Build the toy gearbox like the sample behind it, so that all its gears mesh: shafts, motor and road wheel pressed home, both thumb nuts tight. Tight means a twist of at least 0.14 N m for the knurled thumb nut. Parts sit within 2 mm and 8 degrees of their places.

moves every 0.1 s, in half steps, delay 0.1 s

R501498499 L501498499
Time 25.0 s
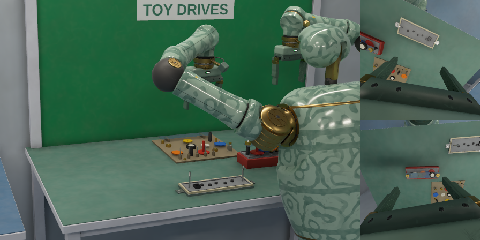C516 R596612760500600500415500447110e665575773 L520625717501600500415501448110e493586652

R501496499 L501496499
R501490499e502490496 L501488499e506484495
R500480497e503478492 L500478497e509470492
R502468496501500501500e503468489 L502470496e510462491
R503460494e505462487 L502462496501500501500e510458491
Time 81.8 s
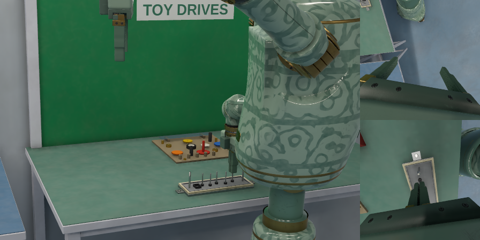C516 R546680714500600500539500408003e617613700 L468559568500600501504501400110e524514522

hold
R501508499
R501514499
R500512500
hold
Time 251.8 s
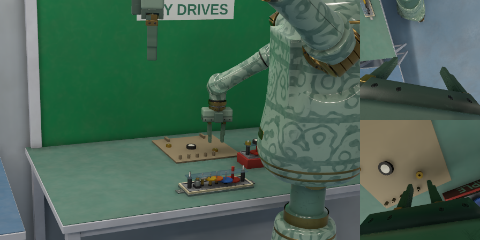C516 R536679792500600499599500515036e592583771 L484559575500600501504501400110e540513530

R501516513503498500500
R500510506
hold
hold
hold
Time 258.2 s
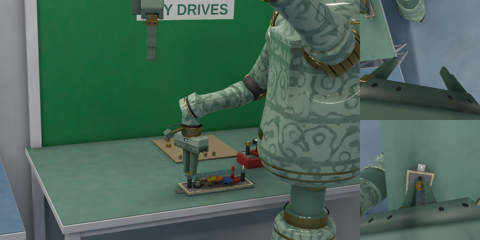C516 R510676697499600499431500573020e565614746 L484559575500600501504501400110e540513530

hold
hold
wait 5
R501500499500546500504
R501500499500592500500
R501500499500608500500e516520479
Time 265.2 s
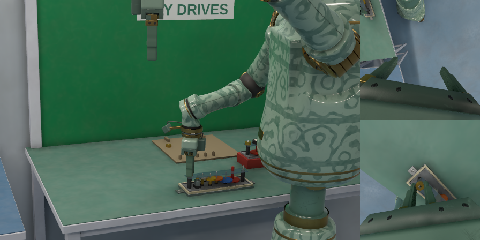C516 R510677697499600500535501594020e564613747 L484559575500600501504501400110e540513530

R501498499500610500500
R500498500500612500500e519520480
R500500500500612500500
R501500499500610500500
R501498499500610500500e521520475
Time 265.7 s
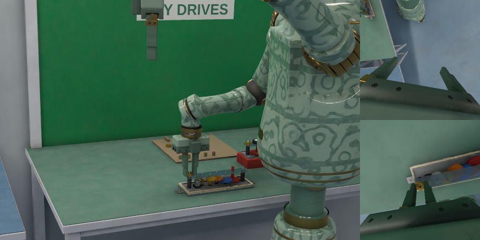C516 R510677697500600500598500517020e568618742 L484559575500600501504501400110e540513530

R501498501500610500500
R500500500501612501500
R501500499500612500500e521522464
R501498499500610500500
R500498500500610500500
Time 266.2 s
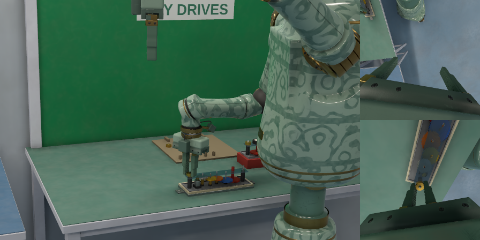C516 R510677697500600499565500424020e574624733 L484559575500600501504501400110e540513530

R500498500500610500500e523524451
R501500499500610500500
R501500499500612500500
R500498500500610500500
R500498500500610500500
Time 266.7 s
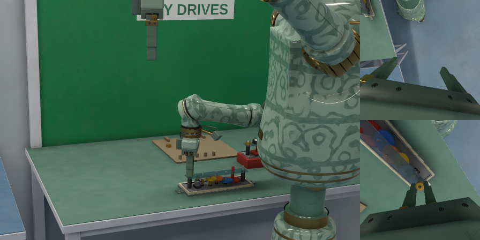C516 R510677697500600499467499405020e580630718 L484559575500600501504501400110e540513530

R501498499501610501500
R501498499501610501500
R500498500500610500500
R500498500500610500500e500502424
R500498497500610500500e499498452
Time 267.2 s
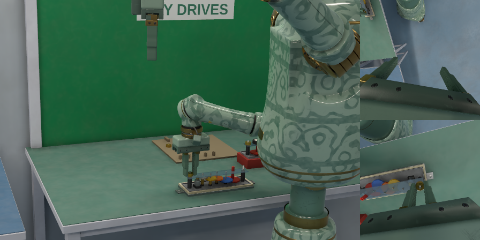C516 R511677698499600499402499480020e583632697 L484559575500600501504501400110e540513530

R499498499500606500500e498498480
R499498499500592500500e499500501
R500498500500556500500
R500498500500520500500e501500504
hold
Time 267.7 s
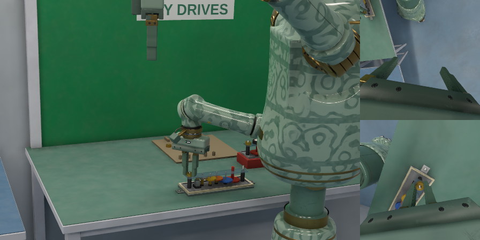C516 R510677697499600499410500544020e583632695 L484559575500600501504501400110e540513530

hold
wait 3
R501496499
hold
hold
hold
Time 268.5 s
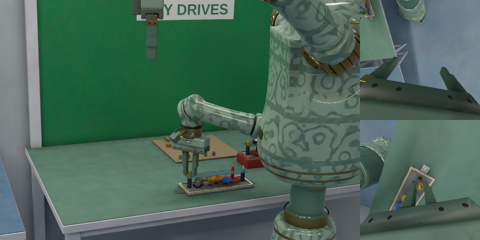C516 R511677697499600500410499543020e583632696 L484559575500600501504501400110e540513530

R500498500500496500510
R500498500500486500508e499500490
R500498500500452500500
R500500500500416500500
R501500501500398500500
R501500501499396499500
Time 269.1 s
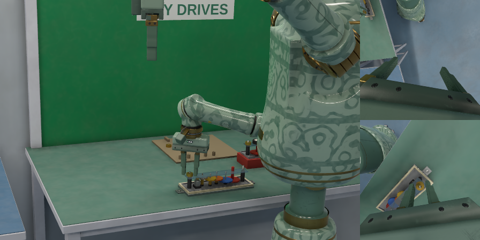C516 R510676697499600500400499500028e583632703 L484559575500600501504501400110e540513530

R500500500499396499500e490492577
R501500499500396500500
R501500499500396500500
R500498500500396500500
R501500501499396499500
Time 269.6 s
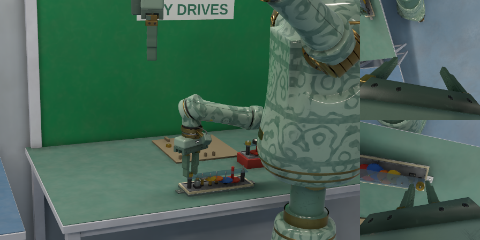C516 R510676697499600500444499417028e579628723 L484559575500600501504501400110e540513530

R501500501499396499500
R500500500500396500500
R500498500500396500500
R500498500500396500500
R500500500499396499500
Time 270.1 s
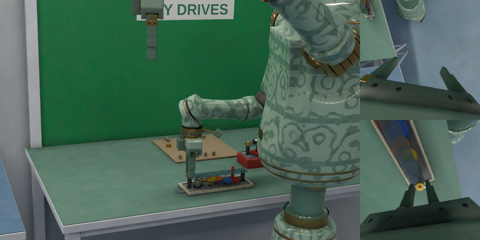C516 R511676697499600500538500407028e573622736 L484559575500600501504501400110e540513530

R500500500499396499500e482482528
R500498500500396500500
R501498501500396500500
R501498501500394500500
R500500500500394500500e485484516
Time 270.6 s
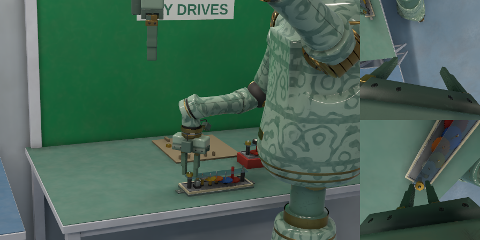C516 R511676697500600500598500480028e567617743 L484559575500600501504501400110e540513530

R500500500500396500500
R500500500500396500500
R500498500500396500500
R500498500500396500500e488486514
R500500500500396500500
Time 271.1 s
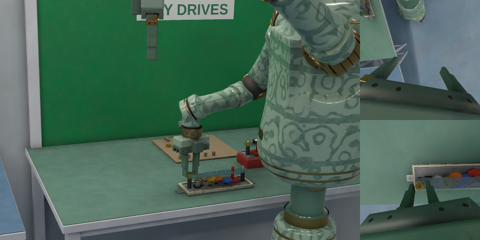C516 R510676697499600500571501570028e563613747 L484559575500600501504501400110e540513530

R500500500500394500500
R501498501500394500500
R501498501500396500500e490488509
R501500499500404500488
R501500499500442500500
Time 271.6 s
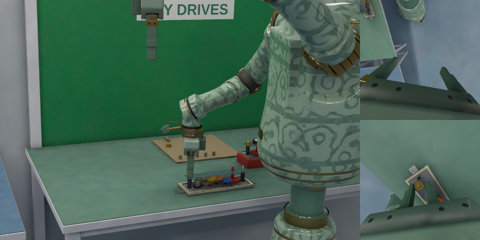C516 R511676697499600500482500598028e560609750 L484559575500600501504501400110e540513530

R500498500500492500500
R500498500500548500500
R500498500500590500500
R500500500500608500494e516516488
R500500500500610500500
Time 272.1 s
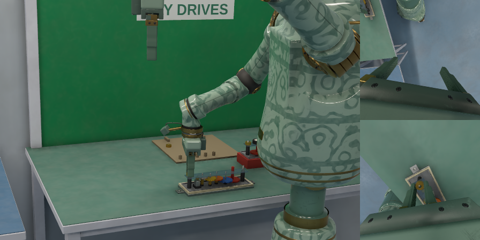C516 R510676697499600500510500599020e561611749 L484559575500600501504501400110e540513530

R500498500499610501500
R500498500499610501500
R500500500500612500500e518520484
R500500500500612500500
R501500501500610500500
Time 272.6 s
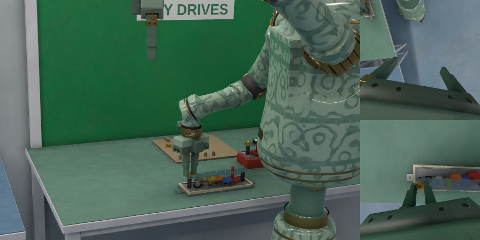C516 R510677697500600499591501542020e565615745 L484559575500600501504501400110e540513530

R501500501500610500500e519518480
R501500501500612500500
R501500501500612500500
R503498500500610500500e521522473
R503498500500610500500
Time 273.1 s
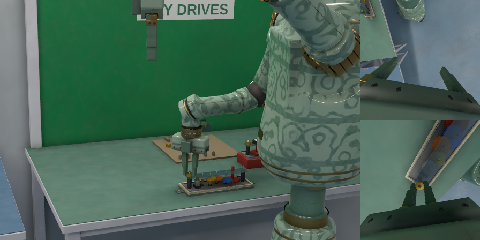C516 R510677697500600499582500443020e570620739 L484559575500600501504501400110e540513530

R503500500500610500500
R503500500500610500500
R503500500500612500500e523524454
R501500499500612500500
R501500499500610500500
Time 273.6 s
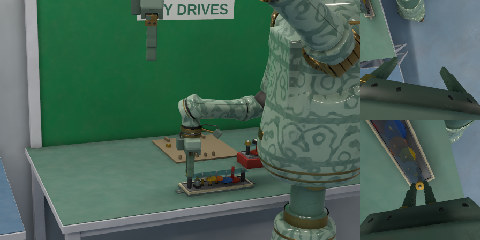C516 R510677697499600499492499400020e576626728 L484559575500600501504501400110e540513530

R501498499500610500500
R501498499499610501500
R501498499500610500500
R501498499500610500500
R500498497500610500500
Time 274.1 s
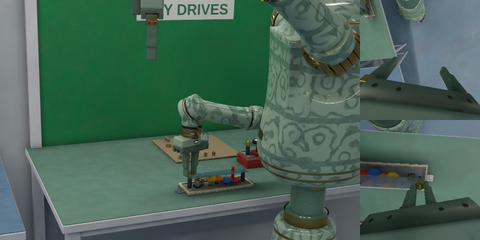C516 R510677698500600499411499455020e582631711 L484559575500600501504501400110e540513530

R500498497500612500500
R500498497500604500500
R500498497500572500500e501498448
R500498497501538501500
hold
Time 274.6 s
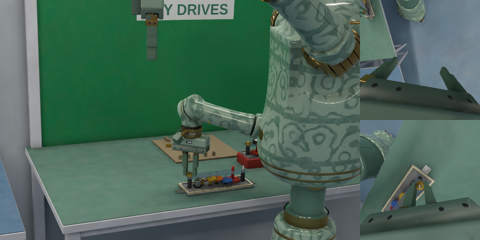C516 R511677698500600500407500537020e583632694 L484559575500600501504501400110e540513530

R499498499499504501500
hold
hold
R499498499500496500510
R500498500500486500508
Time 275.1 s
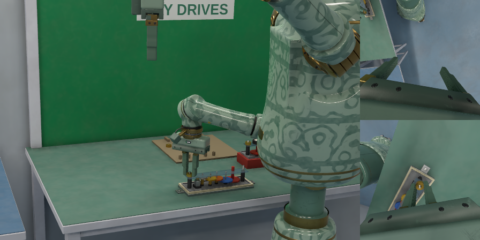C516 R511677697499600500409499541023e583632694 L484559575500600501504501400110e540513530

R500500500500452500500e501502513
R500500500500416500500
R500500500500398500500
R501500501499394499500
R503500500499396499500e492492580
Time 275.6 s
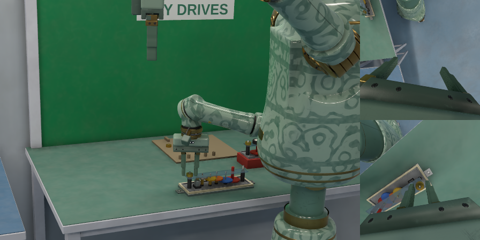C516 R510677697499600500402499478028e582632705 L484559575500600501504501400110e540513530

R501498501500396500500
R500498500500396500500
R500500500499396499500
R500500500499396499500
R501500501500396500500
